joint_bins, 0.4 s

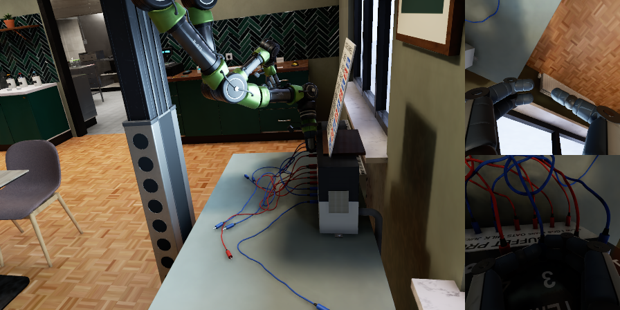R joints -41 27 55 -26 -97 -52, 497 101 153, 4 17 -98, -8 98 17, 4, tips 0 -10 126, 12 11 130, -12 11 131. L joints 46 -3 121 -34 -95 -115, 315 540 320, 15 5 -99, -46 89 -2, 24, tips 0 21 130, 12 -20 130, -12 -20 130. Torso joints 831. Base. Camera 510 -1214 679, -24 90 -36, 97 21 -11

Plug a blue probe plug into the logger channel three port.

129 131 123 128 131 128 0 128 128 128 128 128 129 128 128 127 128 128 127 128 128 128 49 128 128 128 128 128 128 128 128 128 128 128 128 128
